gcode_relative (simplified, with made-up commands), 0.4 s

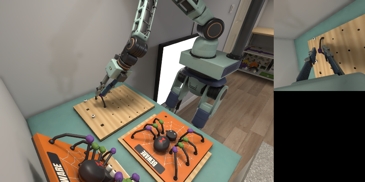R 631 -128 75, 46 -38 -80, -88 -8 -47, 29. Camera 848 439 486, -50 -66 -57, -80 60 2

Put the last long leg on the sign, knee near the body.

G91 G1 X0.1 Y0.3 Z-0.1 A0.0 B0.0 C0.5 S8.6
